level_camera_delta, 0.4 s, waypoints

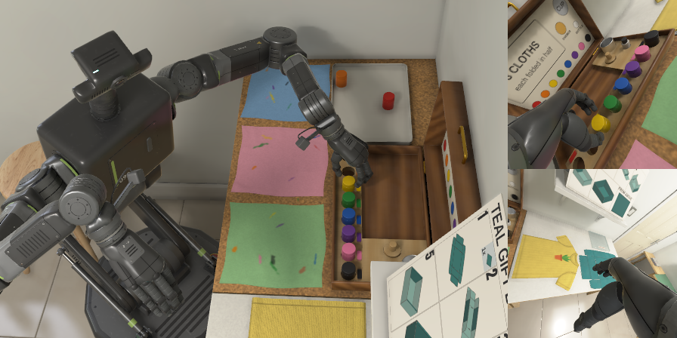R -273 1072 628, 0 100 0, 77 0 -64, 96, tips 15 -12 123, 21 106 124, 4 106 125, -13 107 122, -28 104 102. L 137 1369 1096, 0 100 0, -84 0 55, 42, tips 15 -18 124, 24 -76 126, 7 -76 126, -10 -40 66, -21 -39 59. Base. Camera 1433, -6 77 64, 100 8 0

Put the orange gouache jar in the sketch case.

L500487501500500500501t500501500i500499500m500499500r500500500l501500499 B500500500
